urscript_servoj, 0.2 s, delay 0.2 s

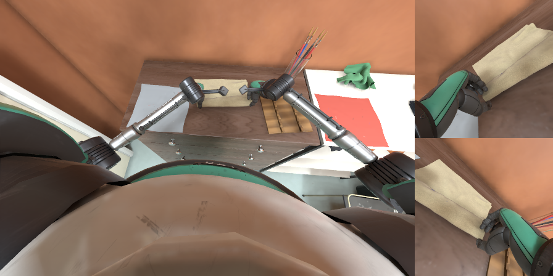R joints 33 38 -53 99 24 -61 42, 501 -127 193, -1 0 -100, 98 18 -1, 24, tips 15 27 124, 21 66 125, 4 66 125, -12 67 121, -27 69 109. L joints 18 25 -43 106 0 -79 56, 458 105 190, -1 0 -100, -98 -18 1, 24, tips 15 -27 125, 21 -66 125, 4 -66 126, -13 -67 121, -28 -69 110. Torso joints 355. Base. Head 9 66. Camera 72 9 719, 38 6 -92, 15 -99 0
servoj([0.5756, 0.6667, -0.9318, 1.7345, 0.4132, -1.0630, 0.7315]) # right
rq_move(192) # right
set_thumb([0.015, 0.027, 0.124]) # right
set_index([0.021, 0.066, 0.125]) # right
set_middle([0.004, 0.066, 0.125]) # right
set_ring([-0.012, 0.067, 0.121]) # right
set_little([-0.027, 0.069, 0.109]) # right
servoj([0.3127, 0.4344, -0.7423, 1.8513, -0.0065, -1.3850, 0.9812]) # left
rq_move(192) # left
set_thumb([0.015, -0.027, 0.125]) # left
set_index([0.021, -0.066, 0.125]) # left
set_middle([0.004, -0.066, 0.126]) # left
set_ring([-0.013, -0.067, 0.121]) # left
set_little([-0.028, -0.069, 0.110]) # left
set_torso([0.355])
set_base([0.000, 0.000, 0.0000])
set_head([0.1503, 1.1483])

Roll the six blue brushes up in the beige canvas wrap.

servoj([0.5697, 0.6628, -0.9345, 1.7225, 0.4060, -1.0503, 0.7317]) # right
set_thumb([0.015, 0.028, 0.124]) # right
servoj([0.3082, 0.4332, -0.7449, 1.8411, -0.0120, -1.3728, 0.9845]) # left
rq_move(193) # left
set_middle([0.004, -0.065, 0.125]) # left
set_little([-0.028, -0.069, 0.109]) # left
set_head([0.1475, 1.1474])
